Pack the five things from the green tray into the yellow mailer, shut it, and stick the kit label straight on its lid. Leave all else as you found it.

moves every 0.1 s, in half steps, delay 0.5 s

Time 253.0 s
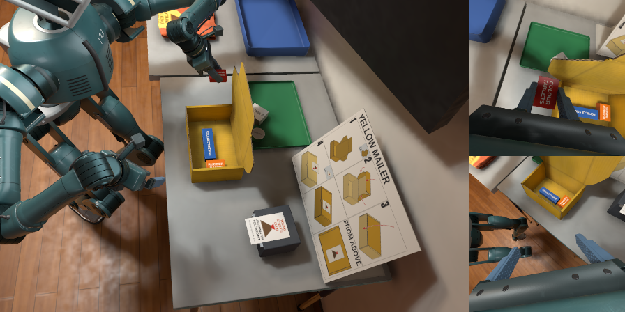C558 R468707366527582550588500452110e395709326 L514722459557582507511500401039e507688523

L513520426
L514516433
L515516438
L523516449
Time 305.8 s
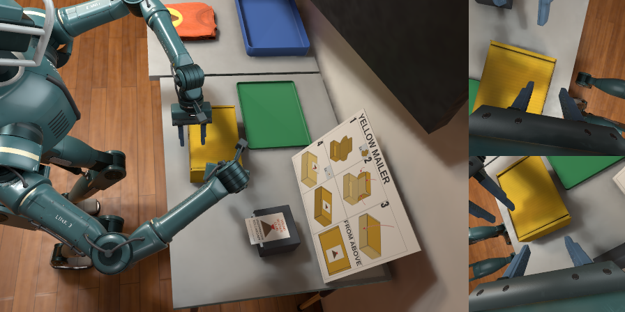C558 R520729375495584554597516484063e459702306 L498731405509594466402502481043e451670488

R513504457531542522500 L544488547487476494500
R513504457531542522493 L544488547489476495487
R513504457529542522500 L543486548488476496500
R512504459529542522500 L540486545488478496500
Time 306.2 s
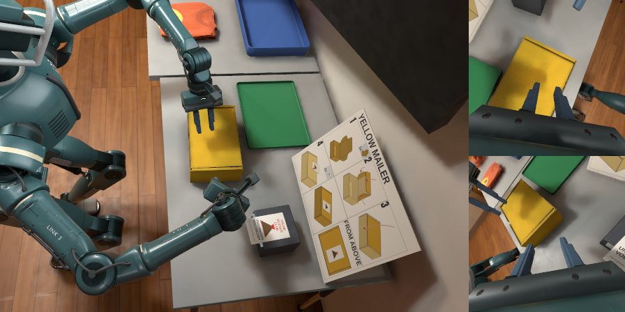C558 R522729366503569572583539460045e451707297 L507728415518590459407502464022e448671496

R513506462529542522500 L526492529493486496500
R514508460530544524500 L509498509496496498500
R514508460531544522500 L500500500
R514510460529542522500
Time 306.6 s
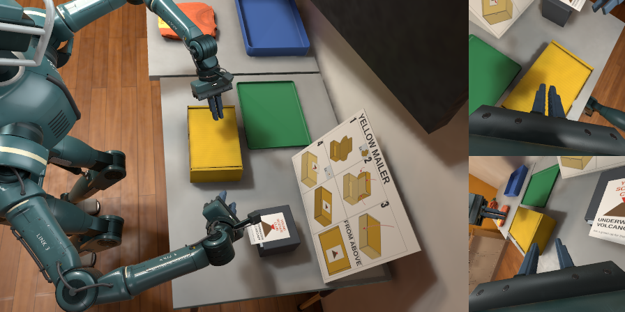C558 R524730356518553583559561448030e441710290 L517725425529585456415501447000e446673503

R512514459529542522500
R514514455529542522500
R514514454531542522500
R514514455528540521500
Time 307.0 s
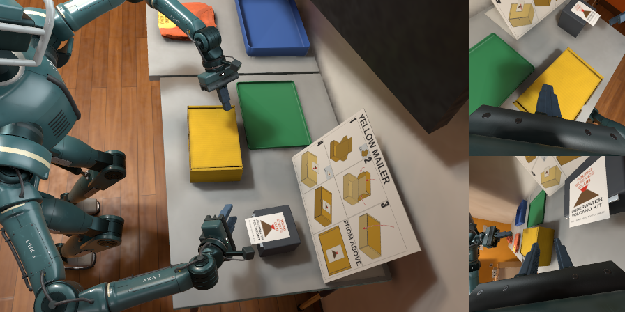C558 R527731348538539584530581449030e432712284 L521724430534582454419500441000e445674505

R508510471516526513500
R503504490
R500500500502500501500
hold
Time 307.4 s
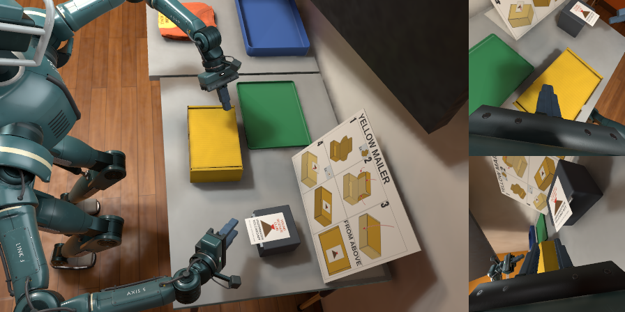C558 R530734338558529576501593464030e424711280 L521724430534582454419500441000e445674505

hold
hold
hold
L498500499
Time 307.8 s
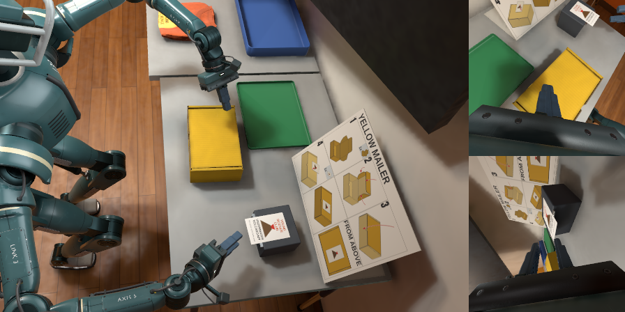C558 R532736333567526569488596475030e422710279 L521724430534582454419500441000e445674505

L496498500
L497498501
hold
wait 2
R509512505512502495500
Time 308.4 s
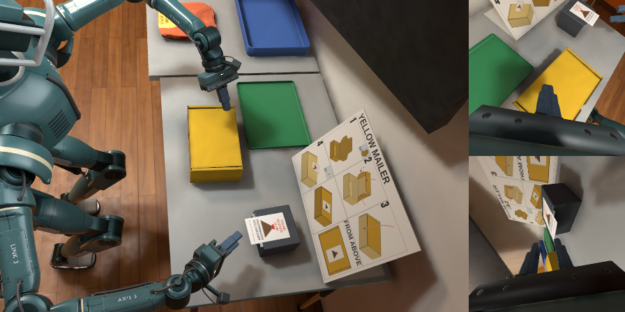C558 R532736333567526570488596475030e422710279 L520724430534582454419500441000e444674505

R519524507523502489500
R524532505527504487500
R525528504528506485496e513562527
R524522510522504488500e517552529
R525514517513502493494
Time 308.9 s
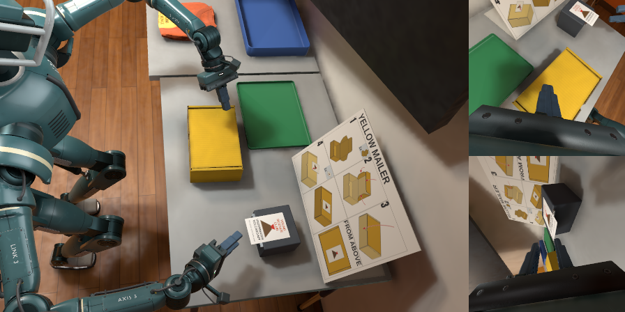C558 R532736334568523570490597478030e422712279 L520723430534582454419500441000e444674505

R529508523
R529502526
R518500518
hold
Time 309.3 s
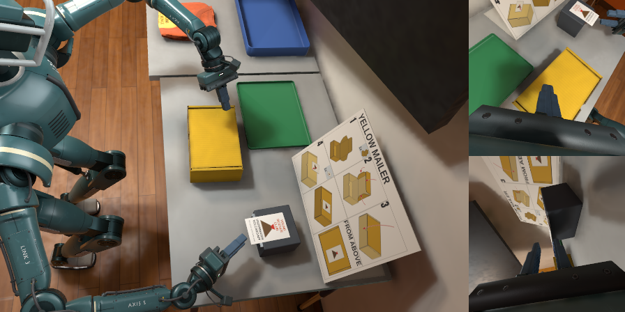C558 R537743335571503571499600497026e426725285 L520724430534582454419500441000e444674505

hold
R500500500500500500480
hold
hold
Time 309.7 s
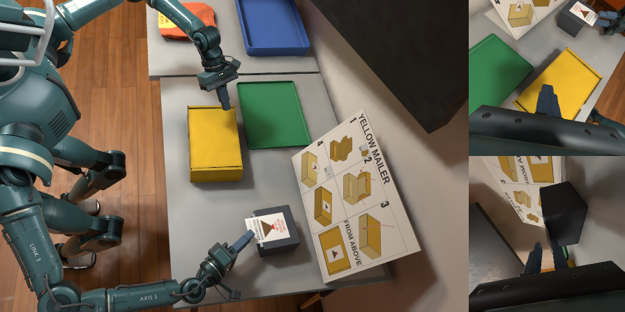C558 R543744340571500571500600499020e431728289 L521724430534582454419500441000e444674505

hold
hold
hold
R495486497
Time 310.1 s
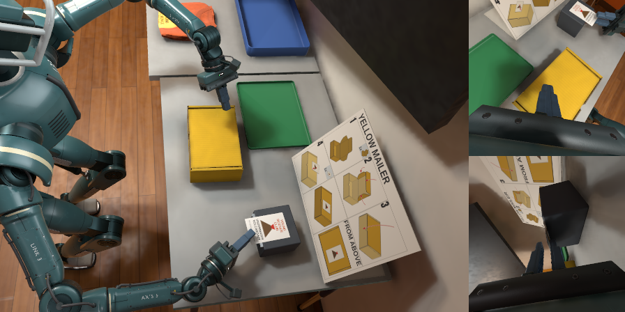C558 R543744340571500570500600499005e431728290 L520724430534582454419500441000e444674505

R489468499
R481450502
R476446512
R466456541500502500500
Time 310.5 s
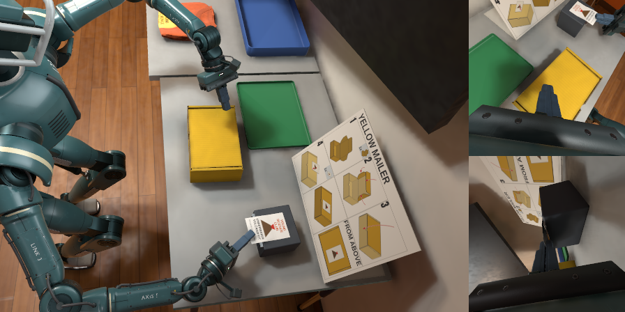C558 R543743340571500570500600500000e431729290 L520724430534582454419500441000e444674505

R459472573500504500500
R454484591500504500500
R452490595500504500500
R451492596503504499500
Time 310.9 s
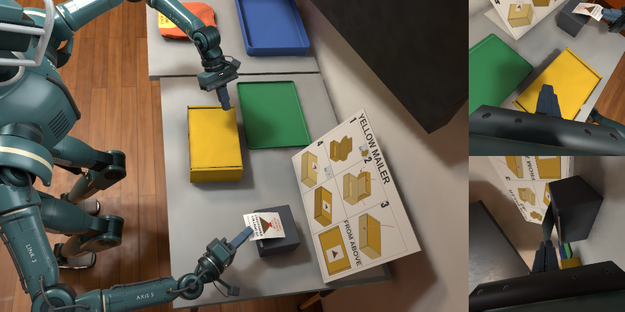C558 R539734341571500570500600499000e427723285 L520724430534582454419500441000e444674505

R451490596501504498500
R451492596500504500500
R453494597500504500500
R453498597500504500500
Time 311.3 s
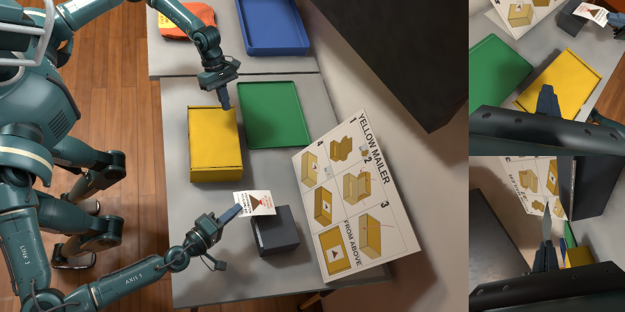C558 R530730359573501568500600499000e424723284 L520724430534582454419500441000e444674505

R452500595502504501500
R452500595502504501500
R454502596500506500500
R454502596500506500500
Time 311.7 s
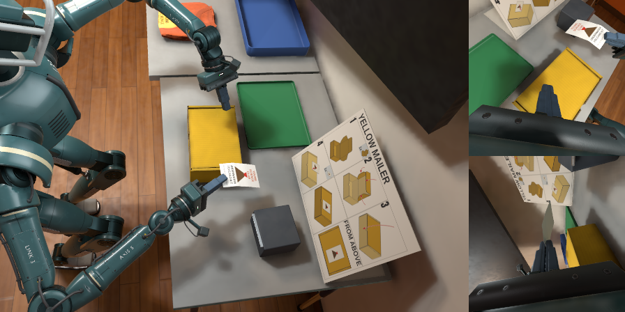C558 R519728380576500565500600500000e427729288 L520724430534582454419500441000e444674505

R455502589500504500500
R472500555
hold
R500502500
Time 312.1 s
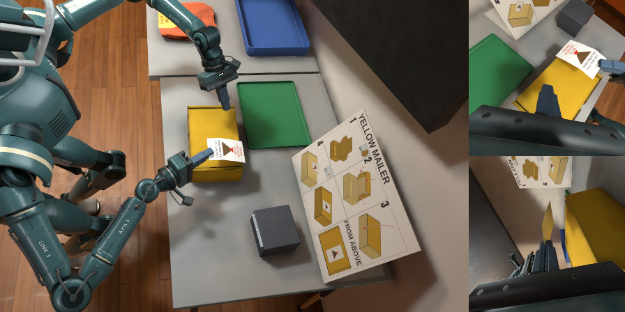C558 R509728401578500563500600500000e433740299 L520724430534582454419500441000e444674505

hold
R501504498 L502502496
R503518495 L508508479
R505534491 L514514458
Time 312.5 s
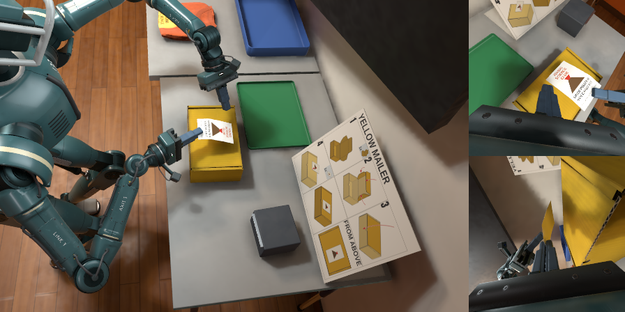C558 R503728413579500561500600500000e437747310 L520724430534582454419500441000e444674505

R505538491 L517520448
R503534495 L519522449e525506454
R501528498 L517530457e521506459
R500524500 L513540462
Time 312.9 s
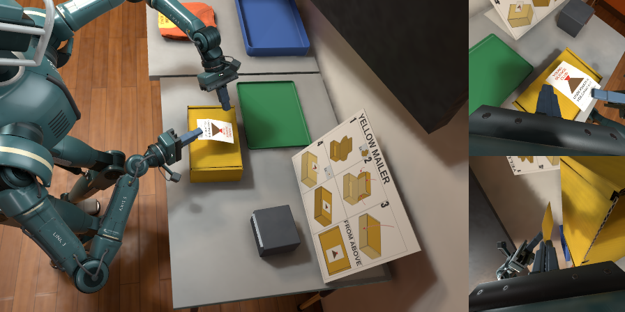C558 R503730413579500561500600500000e436748310 L521724429534582454419500441000e445674503

L509550469
R500504500 L508552475
L505542485
L503530495
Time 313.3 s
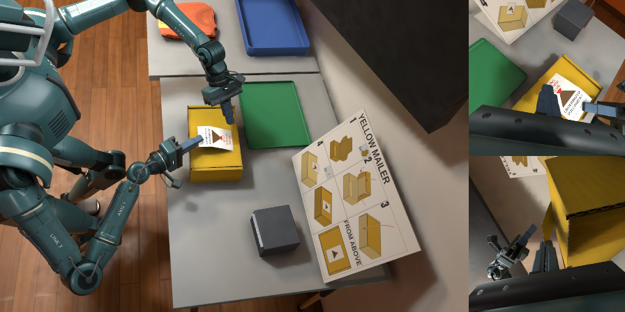C558 R503737411579500561500600500000e431751309 L525729418533582454419500441000e451676494

L500516500
R499500502500498500500
hold
hold
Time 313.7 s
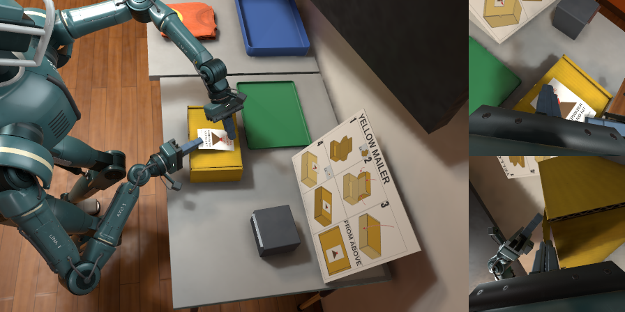C558 R503739411579500561500600500000e430752309 L527740413534582454419500441000e454681489

hold
hold
L499506502
hold
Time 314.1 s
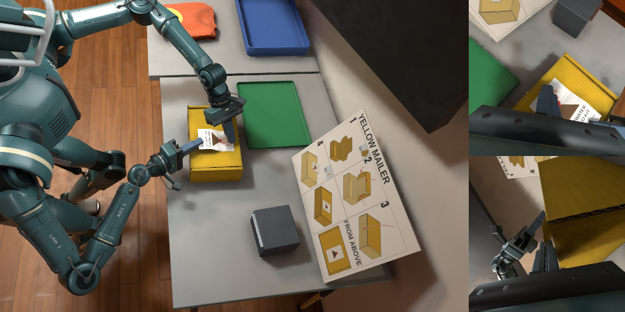C558 R504739411579500561500600500000e430751309 L527741412534582453419500441000e454681489

hold
L499508502
hold
hold
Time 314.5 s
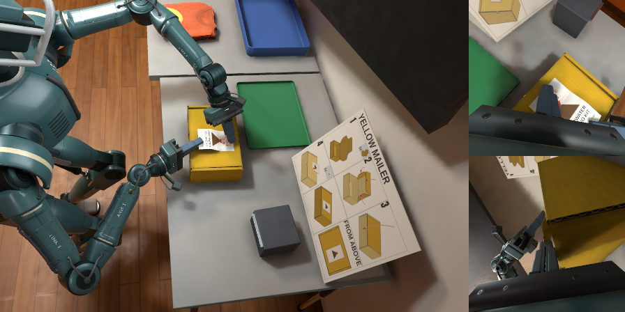C558 R503739411579500561500600500000e430752309 L527741412534582453419500441000e454681489

R500494500500498500516
R496488500
R475492496500500500500
R452500494
R434502480
R431508472
R459526479
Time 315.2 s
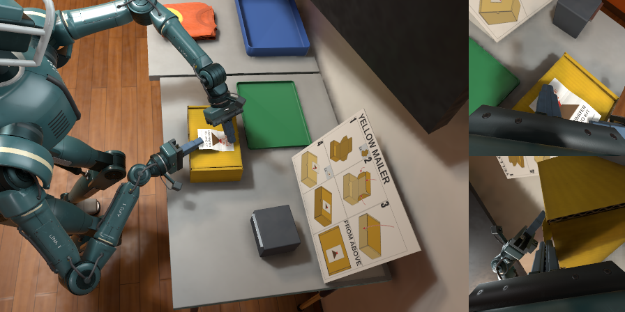C558 R503738412579500562500600500010e431751309 L527741412534582453419500441000e454682489

R494542495
R513538502
R517522502
R513508500
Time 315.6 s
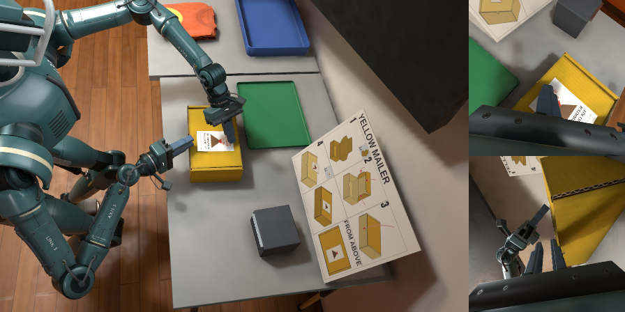C558 R492738409579500562500600500016e422752304 L527741412534582453419500441000e454682489

R506502501
hold
hold
L497508501
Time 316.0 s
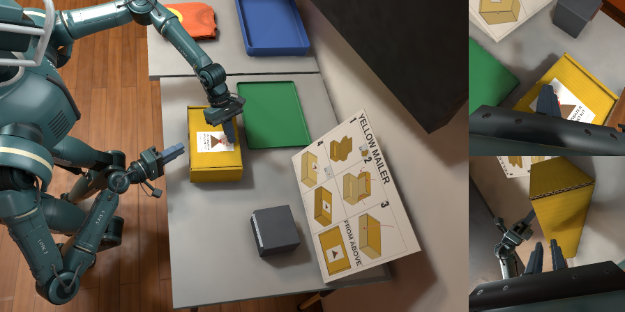C558 R490745407579500561500600500016e418754305 L527741412534582453419500441000e454681489

L483508498
L466508496
L455508495
L454508494501502503500
L454508494
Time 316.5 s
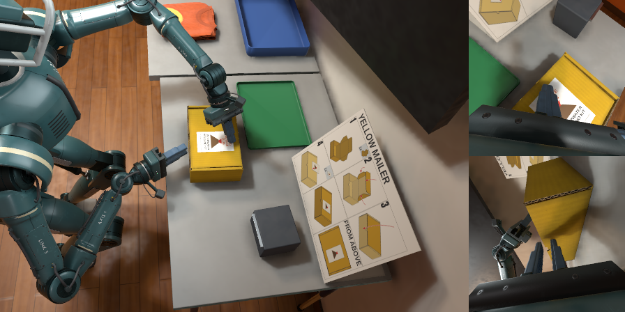C558 R491745407579500562500600500016e418754305 L527741412534582453419500441000e454681489

L452508494
L454508494
L454508494
L454508494
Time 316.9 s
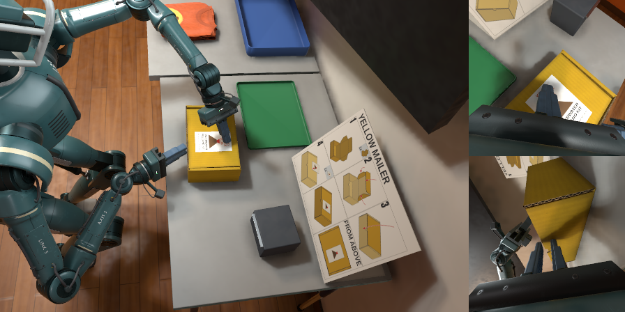C558 R491745407579500562500600500016e418754305 L520741412535581454420501441000e452678493

L453508496
L454506494
L454506494
L469506495
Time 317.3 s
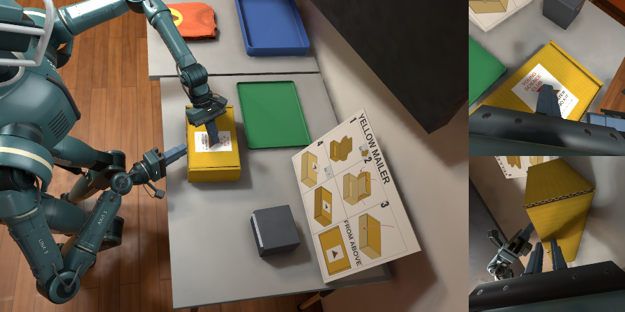C558 R491745407579500562500600500016e418754305 L511742411534582454419501441000e450674495

hold
hold
hold
R480492477500500500505 L496482503
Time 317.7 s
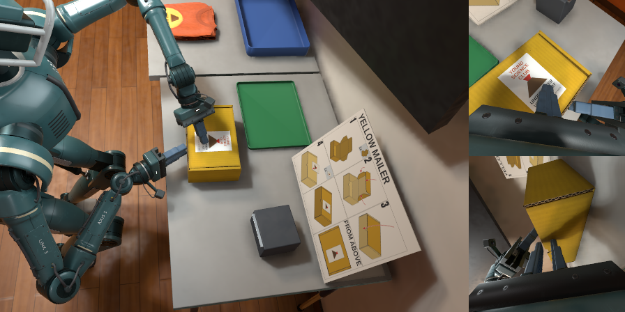C558 R491745407579500562500600500016e418754305 L503742410534582454419501441000e447669497

R464484451500500500524 L494458508499500502513
R467482432 L486440529
R484486429 L476442553500500500524
R496492455 L469442570
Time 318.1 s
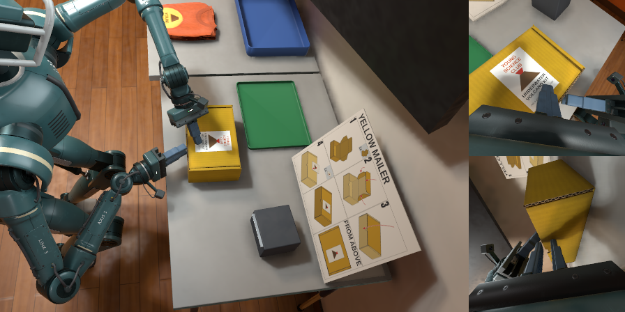C558 R491745407579500561500600500016e418754305 L500742410534582454419500441000e447669497

R498498486 L468442573500500500520e439486568
L466444577e434490565
L467446571
L477466545
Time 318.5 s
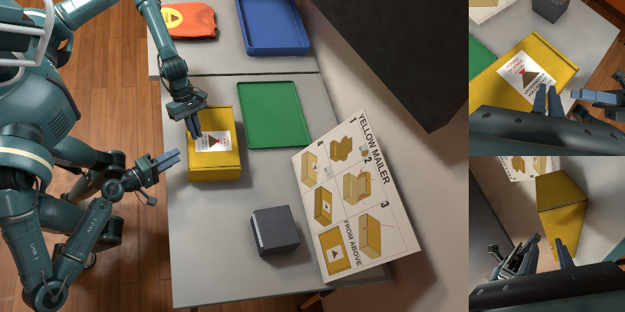C558 R486742396579500561499600500040e409746292 L498733414534582453419500441016e441666504

hold
L500500500502502501500
hold
hold
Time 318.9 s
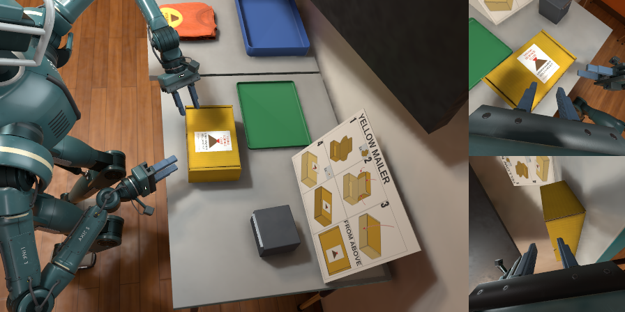C558 R485742392579500561500600500040e408744291 L491721430534582453420500441040e427664518

hold
hold
hold
hold
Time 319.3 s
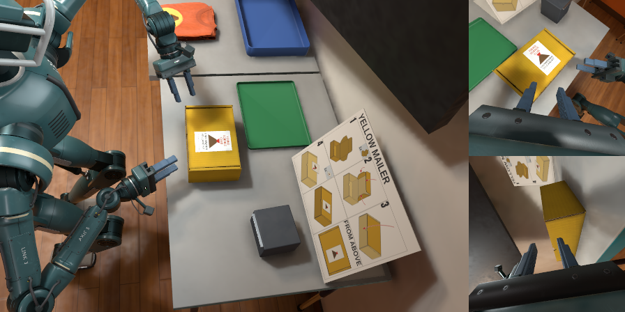C558 R485742392579500561500600500040e408744291 L489718434533582453419500441040e426664520

hold
hold
hold
hold
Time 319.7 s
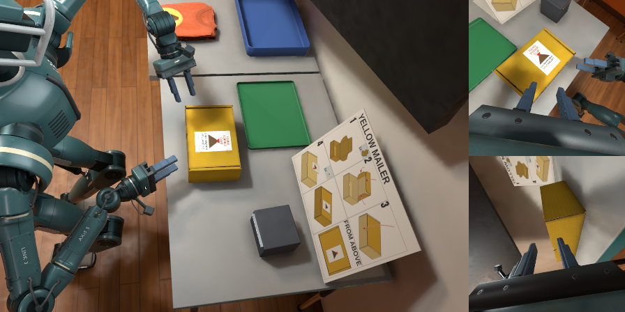C558 R485742392579500561500600500040e408744291 L489718434533582454419500441040e426664520

hold
hold
hold
hold
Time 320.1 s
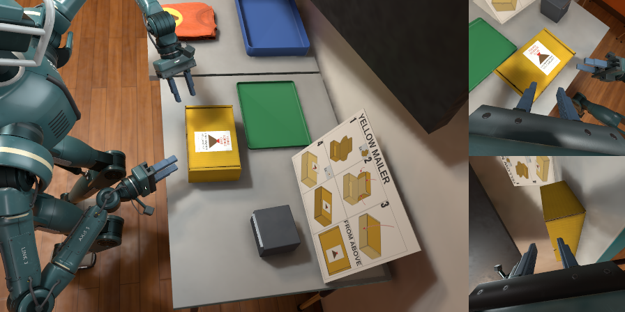C558 R485742392579500561500600500040e408744291 L489718434533582454419500441040e426664520

done
